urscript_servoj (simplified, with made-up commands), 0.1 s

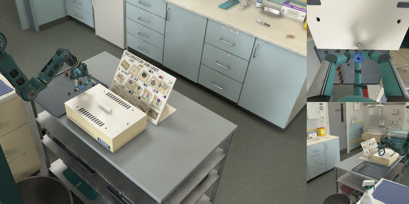R joints 2 11 112 -18 -87 -156, 477 -49 154, 0 1 -100, -86 51 0, 21, tips 0 -18 152, 17 10 152, -16 9 152. Torso joints 827. Base. Camera -417 -1290 1308, 60 47 -65, 64 -76 4
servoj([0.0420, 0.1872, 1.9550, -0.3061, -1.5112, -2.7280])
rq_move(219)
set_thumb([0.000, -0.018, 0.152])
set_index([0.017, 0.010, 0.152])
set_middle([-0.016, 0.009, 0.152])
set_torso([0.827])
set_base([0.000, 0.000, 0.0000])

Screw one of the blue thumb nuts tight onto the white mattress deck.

servoj([0.1119, 0.1955, 1.9761, -0.2417, -1.5095, -2.8270])
rq_move(244)
set_thumb([0.000, 0.002, 0.141])
set_index([-0.007, -0.004, 0.136])
set_middle([0.010, -0.006, 0.135])
set_base([0.000, 0.000, -0.0004])
